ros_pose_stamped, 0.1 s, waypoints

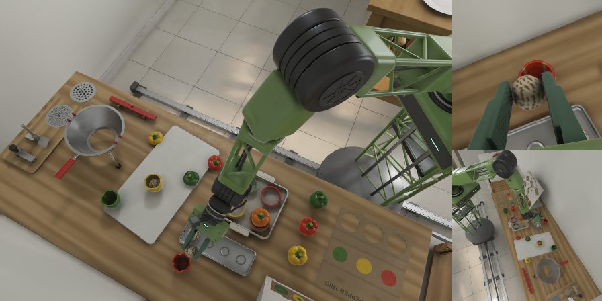R 976 254 100, 65 53 -55, 63 -77 0, 36. Base. Camera 908 403 1055, -11 -43 -90, -97 24 1
pose: {position: {x: 0.9762, y: 0.2536, z: 0.0998}, orientation: {x: -0.830, y: -0.297, z: -0.446, w: 0.158}}
gripper: {position: 0.0355}
base: {forward: 0.0000, left: 0.0000, turn_left: 0.000}

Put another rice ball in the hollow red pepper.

pose: {position: {x: 0.9914, y: 0.2604, z: 0.0988}, orientation: {x: -0.829, y: -0.300, z: -0.442, w: 0.162}}
gripper: {position: 0.0340}
base: {forward: 0.0001, left: 0.0000, turn_left: 0.000}
